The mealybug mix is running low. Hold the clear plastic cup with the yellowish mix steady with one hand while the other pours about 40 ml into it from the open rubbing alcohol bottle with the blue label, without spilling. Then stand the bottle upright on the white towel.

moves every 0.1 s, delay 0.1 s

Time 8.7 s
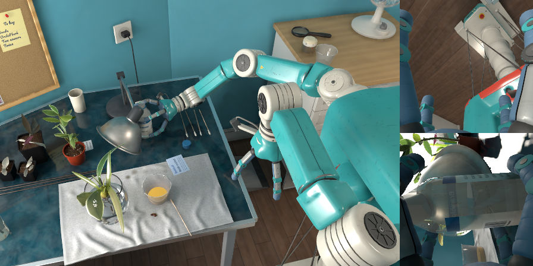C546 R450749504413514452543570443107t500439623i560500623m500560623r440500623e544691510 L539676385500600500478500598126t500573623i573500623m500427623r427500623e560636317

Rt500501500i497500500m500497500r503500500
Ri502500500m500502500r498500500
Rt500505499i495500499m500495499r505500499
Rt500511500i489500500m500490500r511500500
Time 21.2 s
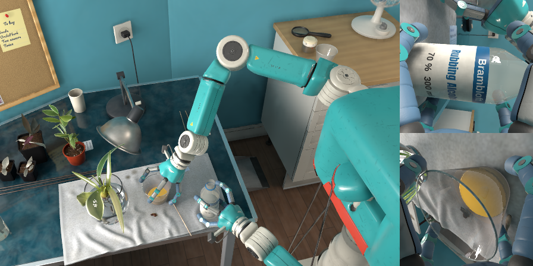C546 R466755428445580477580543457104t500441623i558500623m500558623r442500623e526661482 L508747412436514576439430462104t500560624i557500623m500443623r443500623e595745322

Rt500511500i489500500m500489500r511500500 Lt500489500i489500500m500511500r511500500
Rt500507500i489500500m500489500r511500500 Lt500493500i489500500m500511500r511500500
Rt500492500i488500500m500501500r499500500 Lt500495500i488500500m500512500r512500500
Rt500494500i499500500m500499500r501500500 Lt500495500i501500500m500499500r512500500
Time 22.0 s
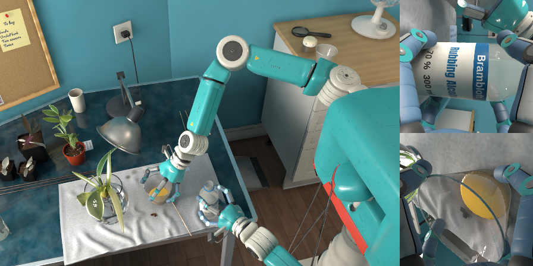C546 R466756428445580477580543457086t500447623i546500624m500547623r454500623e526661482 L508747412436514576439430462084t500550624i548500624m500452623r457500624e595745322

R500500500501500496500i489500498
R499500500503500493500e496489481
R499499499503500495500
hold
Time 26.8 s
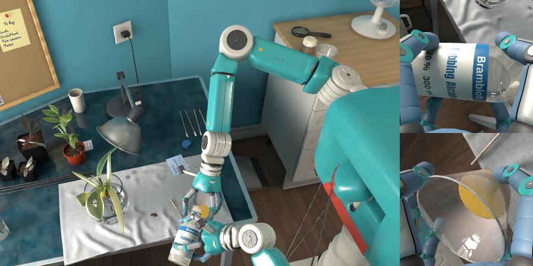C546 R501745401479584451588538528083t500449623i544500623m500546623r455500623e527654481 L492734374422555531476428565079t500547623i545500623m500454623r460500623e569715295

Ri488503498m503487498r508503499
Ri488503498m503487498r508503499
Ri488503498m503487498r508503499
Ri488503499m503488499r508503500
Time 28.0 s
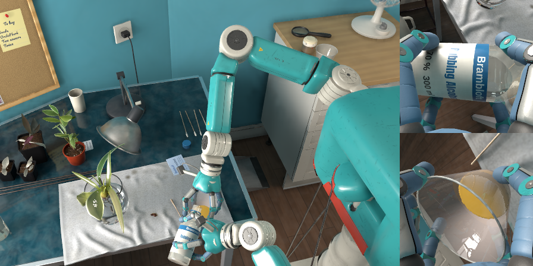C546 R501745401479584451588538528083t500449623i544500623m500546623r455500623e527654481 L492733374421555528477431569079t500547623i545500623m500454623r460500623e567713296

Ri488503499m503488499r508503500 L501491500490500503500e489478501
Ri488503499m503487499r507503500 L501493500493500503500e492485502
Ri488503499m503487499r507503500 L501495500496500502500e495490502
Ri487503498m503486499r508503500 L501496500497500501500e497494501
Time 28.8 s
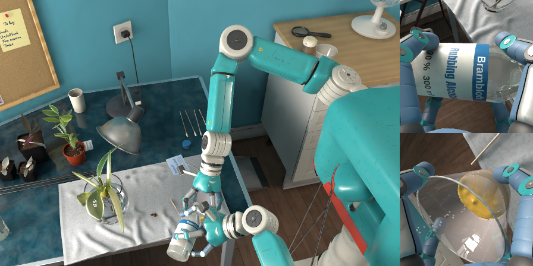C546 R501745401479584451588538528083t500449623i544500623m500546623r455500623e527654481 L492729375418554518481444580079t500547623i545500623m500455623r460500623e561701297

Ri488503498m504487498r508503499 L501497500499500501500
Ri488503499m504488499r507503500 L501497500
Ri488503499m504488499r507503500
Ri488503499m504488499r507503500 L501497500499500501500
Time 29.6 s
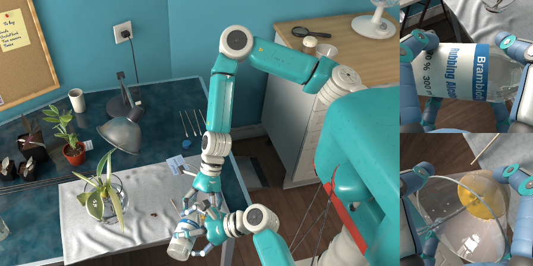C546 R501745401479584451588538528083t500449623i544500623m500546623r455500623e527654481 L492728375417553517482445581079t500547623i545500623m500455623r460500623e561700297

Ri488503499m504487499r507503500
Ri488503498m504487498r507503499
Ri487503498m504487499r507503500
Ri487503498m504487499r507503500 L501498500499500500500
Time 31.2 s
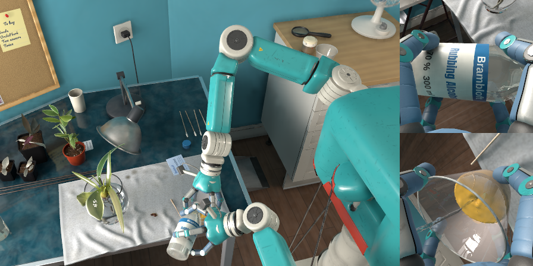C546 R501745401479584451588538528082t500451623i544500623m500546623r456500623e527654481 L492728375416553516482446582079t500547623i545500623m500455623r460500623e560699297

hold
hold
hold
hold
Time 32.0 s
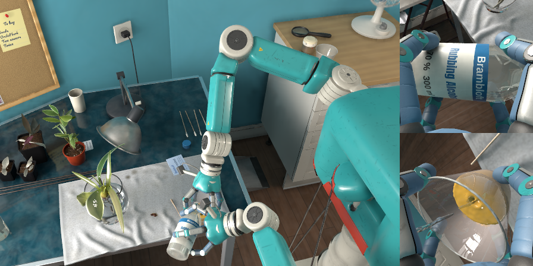C546 R501745401479584451588538528081t500451623i544500623m500546624r456500623e527654481 L492728375417553516482447583079t500547623i545500623m500455623r460500623e560698297

hold
hold
hold
hold
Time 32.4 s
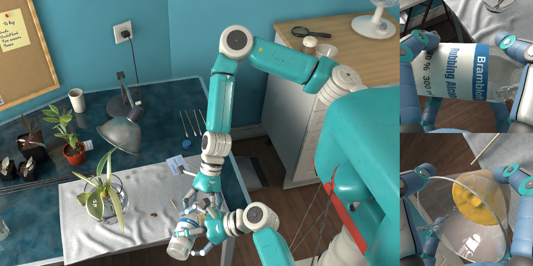C546 R501745401479584451588538528081t500451623i544500623m500546624r456500623e527654481 L492728375417553516482447583079t500547623i545500623m500455623r460500623e560698297

hold
L501501500504500499500
L501505499509500497500
L501508499512500496500
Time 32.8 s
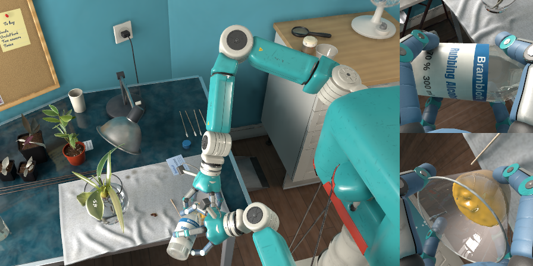C546 R501745401479584450588538528081t500451623i544500623m500546624r456500623e527654481 L492728375417553517482445582079t500547623i545500623m500455623r460500623e560699297

L501508499513500496500
L500505497514500495500
L499502495515500494500
L499500495516500494500
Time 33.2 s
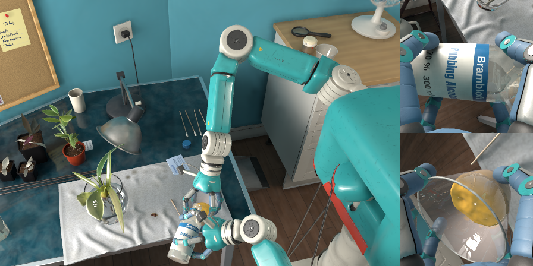C546 R501745401479584451588538528081t500451623i544500623m500546624r456500623e527654481 L492732374421554528477432569079t500547623i545500623m500455623r460500623e564704293

L499499496517500494500
R498498502 L500498498517500494500
R494498505500501500500 L501499500516500494500e507507492
R490497508 L502499502516500495500
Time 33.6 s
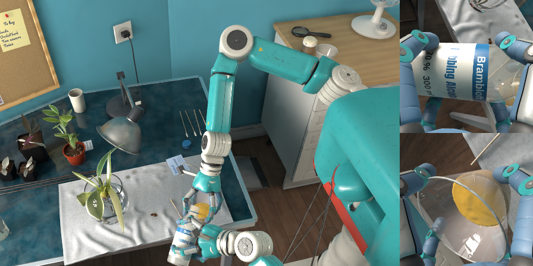C546 R500745401479584451588538528081t500451623i544500623m500546624r456500623e527653481 L491732373426553542470419550079t500547623i545500623m500455623r460500623e568708288

R487496510500502500500 L503499505517500495500
R484496513500504500500 L505500508517500494500
R482497515500506500500e502496503 L506501511516499494500
R479497517500509500500e502497503 L507502514516499495500
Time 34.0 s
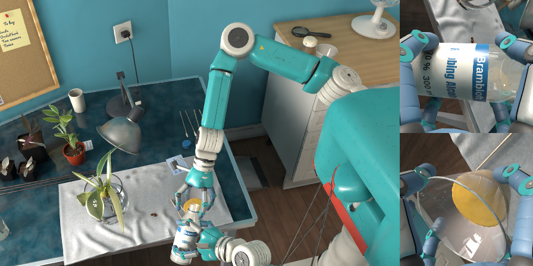C546 R495744406478584451589538524081t500451623i544500623m500546624r456500623e528652482 L492733375431547555462412528079t500547623i545500623m500455623r460500623e571713287

R477496518500511500500 L508503517517500495500
R475497519500514500500 L509504520516500495500
R475499519500517500500 L510504522516499495500
R477500518500517501500 L511505522515499495500
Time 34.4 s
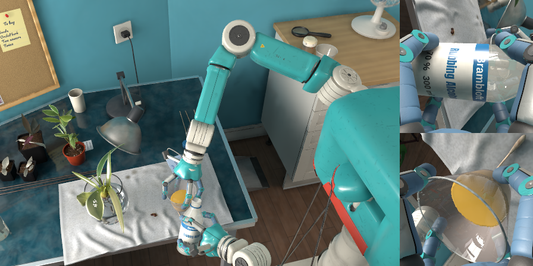C546 R484744414470584456592538509081t500451623i544500623m500546624r456500623e529651484 L495735382434538565454411505079t500547623i545500623m500455623r460500623e575721291

R479501516500517501500 L512505523515499495500e510519517
R481503515500518500500 L512505525514499495500e511518519
R482505514500518500500 L512506527514500495500e513520523
R483508513500517500500 L513506529515500495500e517524529
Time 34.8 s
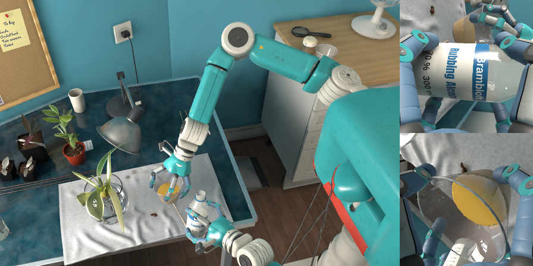C546 R474745422459584465591538484081t500451623i544500623m500546624r456500623e529654486 L500737393436528571447416485079t500547623i545500623m500455623r460500623e580731299

R486511511500516500500 L515507531515499495500e522526535
R490514508500514500500 L514507530512499496500e524523537
R493515506500510500500 L512509526508499498500e520517532
R496514504500505500500 L510511520504500499500e515511524
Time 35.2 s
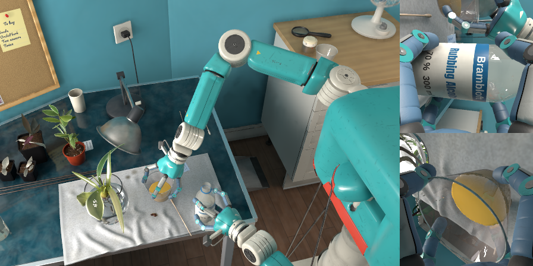C546 R467751427452585476585537463081t500451623i544500623m500546624r456500623e527660485 L506741406437517576441426467079t500547623i545500623m500455623r460500623e589741313

R498511501500502501500 L507511513e511507517
R500505500 L504507506e506504509
L502505502500500500500e502501502
hold
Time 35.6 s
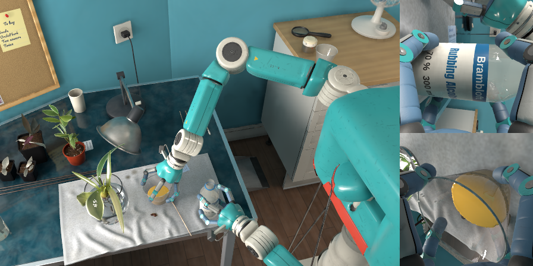C546 R466756428450584479583538458081t500451623i544500623m500546624r456500623e526665484 L508746412437515576441428465079t500547623i545500623m500455623r460500623e594744321

hold
L501499500
R501499500
Rt500506500i488500499m500488499r511500499 Lt500494500i487500499m500512499r510500498
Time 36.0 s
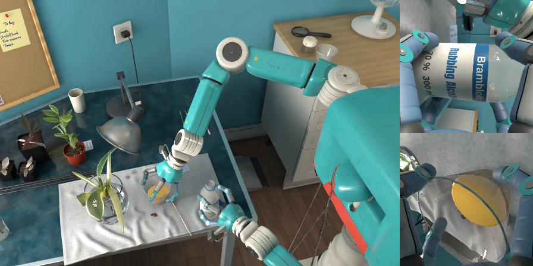C546 R466756428450584479583538459081t500451623i544500623m500546624r456500623e526665484 L508747412437515576440428465079t500547623i545500623m500455623r460500623e594744321

Rt500502500i496500500m500496500r504500500 Lt500498500i496500500m500504500r504500500
Rt500499500i501500500m500501500r499500500 Lt500501500i501500500m500499500r499500500
Rt500498500i502500500m500502500r498500500 Lt500502500i502500500m500498500r498500500
Rt500497500i503500500m500503500r497500500 Lt500503500i503500500m500497500r497500500
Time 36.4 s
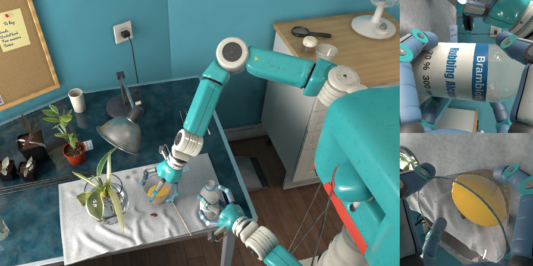C546 R466756428450584479583538459083t500450623i545500624m500547624r455500623e526665484 L509747412437515576440428465081t500548623i547500623m500453623r459500623e594744321

Rt500496500i504500500m500504500r496500500 Lt500504500i503500500m500496500r496500500
Rt500487500i515500500m500512500r484500500 Lt500511500i512500500m500488500r482500500
Rt500483500i516500500m500514500r482500500 Lt500514500i515500500m500485500r479500500
Rt500490500r486500500 Lt500511500i512500500m500488500
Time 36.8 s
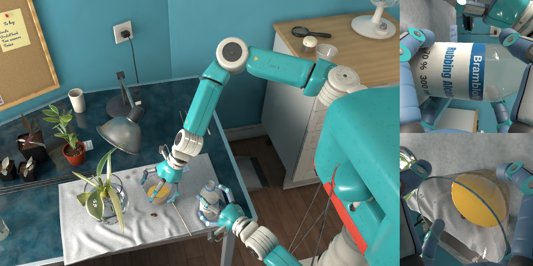C546 R466756428450584479583538459094t500444623i551500624m500552624r450500623e526665484 L508747412437515576441428465091t500553623i551500623m500448623r454500624e594744321

Rt500499500m500506499r494500500 Lt500505500r491500499
Rr499500500
hold
hold
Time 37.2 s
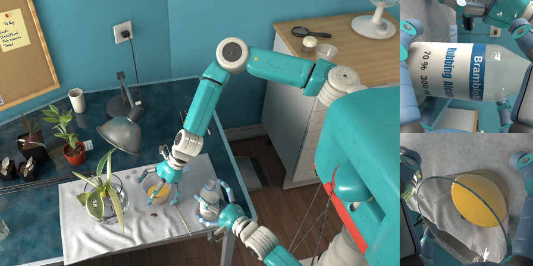C546 R466756428451584479583538459113t500436623i563500624m500563623r436500623e526665484 L508747412437515576441428465113t500563623i563500623m500437624r437500623e594744321

hold
Rt500496500i504500500m500504500r496500500 Lt500504500i504500500m500496500r496500500
R503495501t500491500i509500500m500510500r491500500 L503498497t500509500i510500500m500491500r491500500
R505492502m500509500 L506497494r491500500
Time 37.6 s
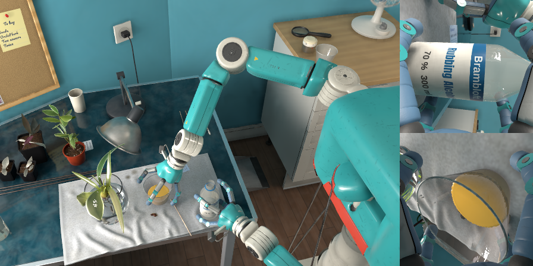C546 R466756428450584479583538459114t500436623i564500624m500564623r436500623e526665484 L508747412437515576440428465114t500564623i564500623m500436624r436500623e594744321

R507486504 L510495489
R510482505t500498500 L513493486m500498500
R513477505 L515489483
R516473506 L516486482
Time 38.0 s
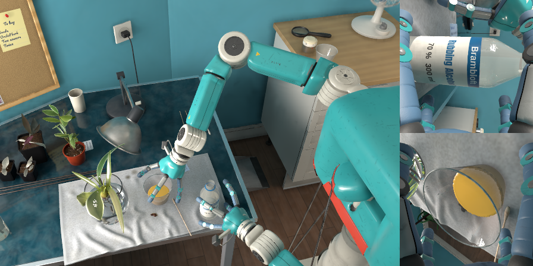C546 R470750430450584479583538459126t500427623i573500623m500573623r427500623e529659489 L513744407437515576440428465126t500572623i573500623m500427623r427500623e600747316

R516472507 L515482484e511504486
R515473507 L513480486e508502488
R514477506 L509481490e505501493
R512481505 L507482493e503501496
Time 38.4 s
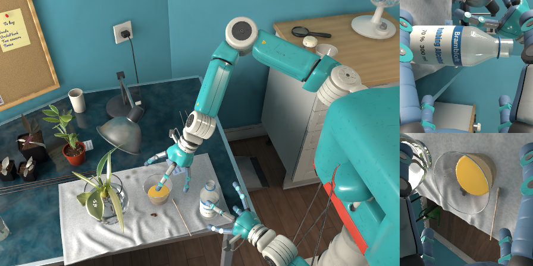C546 R475740432450584479583538458126t500427623i572500624m500573623r427500623e533653494 L518738400437515576441428465126t500572623i573500623m500427623r427500623e603748312

R509485504 L505485495e501501498
R506488503 L503489497e500500499
R504493502 L501493499e500499500
R501497501
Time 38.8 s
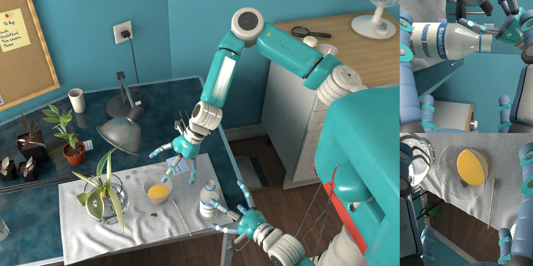C546 R479733434450584479583538458126t500427623i572500624m500573623r427500623e537649497 L520732398437515576440428465126t500572623i573500623m500427623r427500623e604749311

hold
L501499500
hold
hold
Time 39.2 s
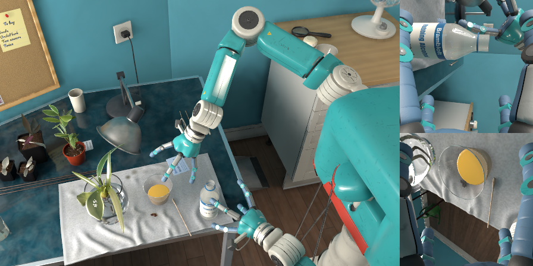C546 R480733434451584479583538458126t500427623i572500624m500573623r427500623e537649498 L520732398437515576441428465126t500572623i573500623m500427623r427500623e604748311

R500498500
hold
hold
hold
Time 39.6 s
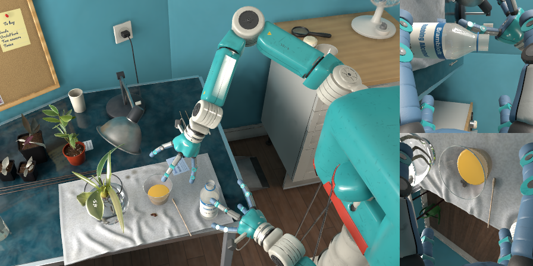C546 R479733434451584479583538458126t500427623i572500624m500573623r427500623e537648498 L520732398437515576441428465126t500572623i573500623m500427623r427500623e604748311

hold
hold
R501498500
hold
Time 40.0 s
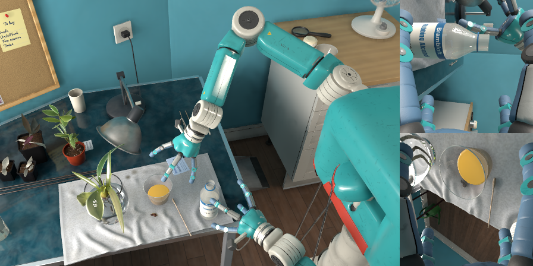C546 R479733434451584479583538458126t500427623i572500624m500573623r427500623e537648498 L520732398437515576441428465126t500572623i573500623m500427623r427500623e604748311

hold
hold
hold
hold
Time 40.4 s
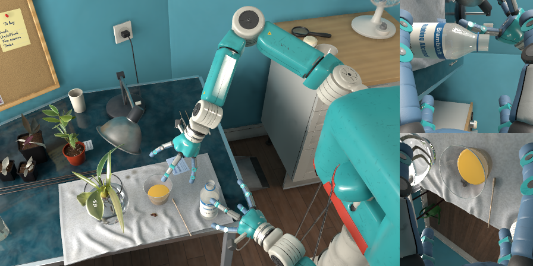C546 R479733434451584479583538458126t500427623i572500624m500573623r427500623e537648498 L520732398437515576441428465126t500572623i573500623m500427623r427500623e604748311

hold
hold
hold
hold
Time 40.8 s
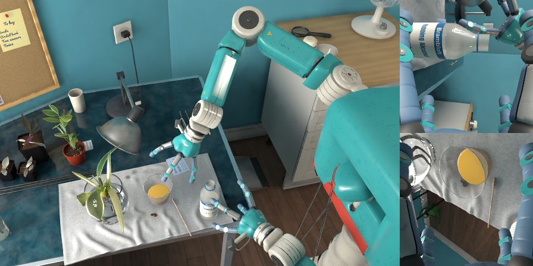C546 R479733434451584479583538458126t500427623i572500624m500573623r427500623e537648498 L520732398437515576441428465126t500572623i573500623m500427623r427500623e604748311

done
